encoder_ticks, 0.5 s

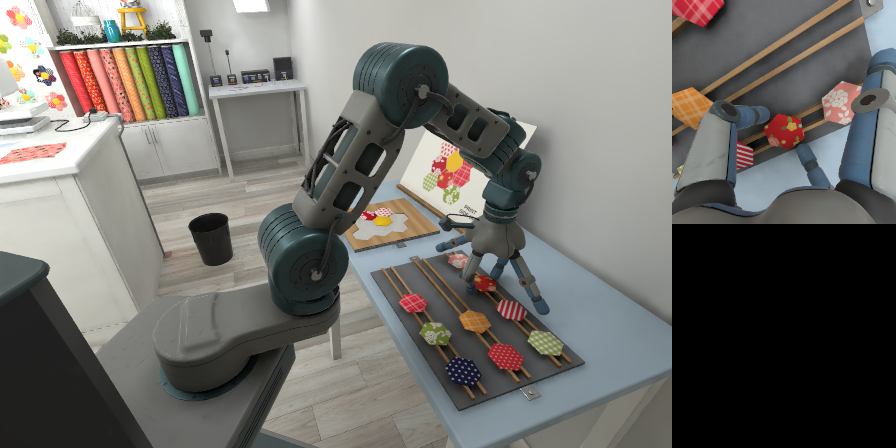R joints 53 -5 28 103 0 49 -11, 418 -430 20, 0 0 -100, 79 -61 0, 59, tips 0 -39 158, 124 0 138, 0 39 157, -124 0 138. Torso joints 542. Base. Camera -216 -325 526, 80 29 -52, 31 -95 -4
2656,1995,2364,3223,2049,2603,1922,59,0,-39,158,124,0,138,0,39,157,-124,0,138,542,0,0,2048

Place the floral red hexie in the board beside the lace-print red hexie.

2656,1995,2365,3223,2049,2603,1922,44,0,-31,157,123,0,138,0,33,157,-123,0,138,541,0,0,2048
